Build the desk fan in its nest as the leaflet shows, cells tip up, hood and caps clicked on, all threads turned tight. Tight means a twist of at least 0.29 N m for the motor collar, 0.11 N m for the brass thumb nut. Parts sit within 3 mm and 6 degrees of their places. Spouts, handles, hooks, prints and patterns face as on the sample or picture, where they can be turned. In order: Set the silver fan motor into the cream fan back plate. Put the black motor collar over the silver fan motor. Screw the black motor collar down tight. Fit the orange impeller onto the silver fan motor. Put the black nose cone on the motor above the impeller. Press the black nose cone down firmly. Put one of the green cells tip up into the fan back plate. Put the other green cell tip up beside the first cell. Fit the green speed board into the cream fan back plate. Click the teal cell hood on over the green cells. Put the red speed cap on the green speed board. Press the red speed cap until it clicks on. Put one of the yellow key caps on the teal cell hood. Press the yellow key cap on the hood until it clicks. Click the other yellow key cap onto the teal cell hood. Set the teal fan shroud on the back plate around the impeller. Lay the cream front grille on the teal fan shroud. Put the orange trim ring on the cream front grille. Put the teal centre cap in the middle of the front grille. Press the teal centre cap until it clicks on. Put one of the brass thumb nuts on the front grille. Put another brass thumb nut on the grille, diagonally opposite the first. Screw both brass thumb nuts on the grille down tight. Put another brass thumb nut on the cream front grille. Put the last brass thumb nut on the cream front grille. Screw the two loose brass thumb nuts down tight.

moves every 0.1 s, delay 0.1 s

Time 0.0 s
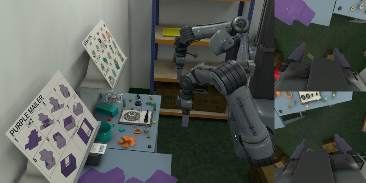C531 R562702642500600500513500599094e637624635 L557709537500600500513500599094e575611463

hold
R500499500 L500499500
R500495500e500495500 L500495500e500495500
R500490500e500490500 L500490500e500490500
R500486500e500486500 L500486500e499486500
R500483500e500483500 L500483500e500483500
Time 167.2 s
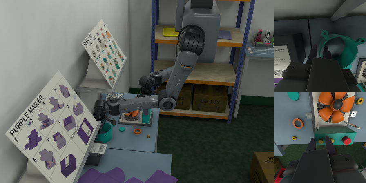C531 R511761627500600500498500600035e579707687 L437770579481598508536500593025e538703573

R500489501
R500488498
R500493492
R500498488
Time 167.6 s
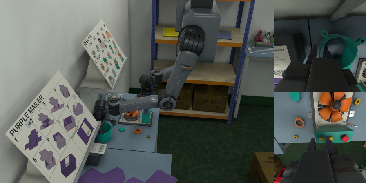C531 R511757626500600500498500600035e578706687 L437770579481598508536499593025e538703573

R500500486
R500503490
R500506496
R500508499
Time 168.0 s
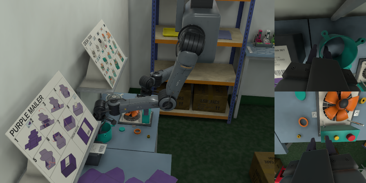C531 R511759621500600500498500600035e576706685 L437770579481598508536500593025e538703573

R500510500
R500514500
R500517500
R500519500
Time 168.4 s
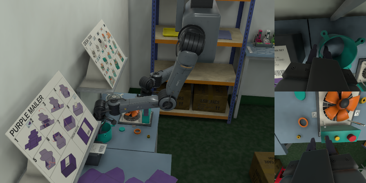C531 R511759621500600501499499600035e575706685 L437770580481598508536499593025e538703573

hold
R500500499500500500500
hold
L500499500
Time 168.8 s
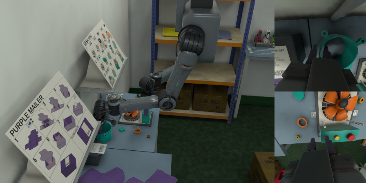C531 R511759621500600503499497600035e573706685 L437770579481598508536500593025e538703573

hold
hold
L500500500500500500493
hold
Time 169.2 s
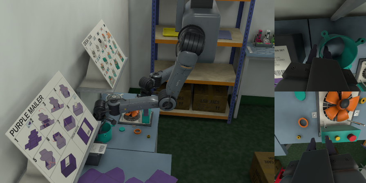C531 R511759621500600502499498600035e574706685 L437770579481598508536499593025e538703573

hold
hold
L500501500500500500493
hold
L501500500500500500496
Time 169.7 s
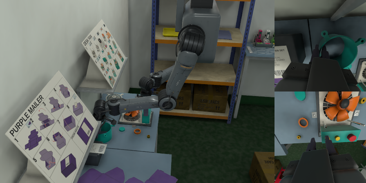C531 R511759621500600502499498600035e574706685 L437770579481598508536499593012e538703573

hold
L500500500500500500497
hold
hold
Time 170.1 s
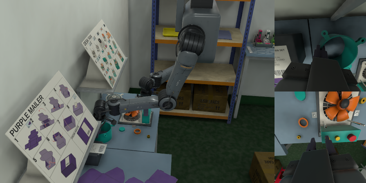C531 R511759621500600502499498600035e574706685 L437770579481598508536500593004e538703573

hold
R501500501499500500500
R501500501498499500500 L501500500500500500504
R502498502497499500500 L502499500
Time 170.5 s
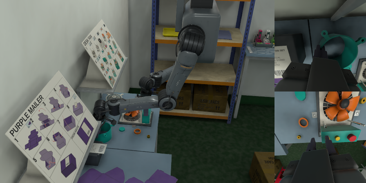C531 R511759621500600500498500600035e575706685 L437770579481598508536500593004e538703573

R501493502 L503494499
R498486502 L509488498
R491477506500499501500 L523483494500498500500
R484476515500498502500 L537481492500497500500
